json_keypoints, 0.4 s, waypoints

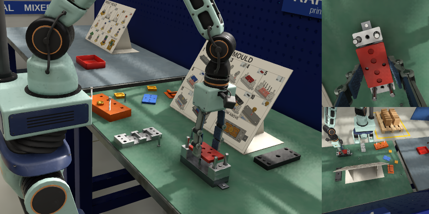R 364 -279 80, 0 0 -100, -100 0 0, 55. Base. Camera -236 -913 548, 52 76 -39, 84 -54 8
{"arm": {"points": [363.8, -278.6, 200.3, 401.4, -279.0, 80.3, 326.0, -279.2, 80.4]}, "base": [0.0, 0.0, 0.000]}

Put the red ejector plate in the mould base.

{"arm": {"points": [364.0, -277.0, 194.2, 396.6, -277.3, 74.1, 331.1, -277.5, 74.2]}, "base": [0.1, -0.1, 0.000]}
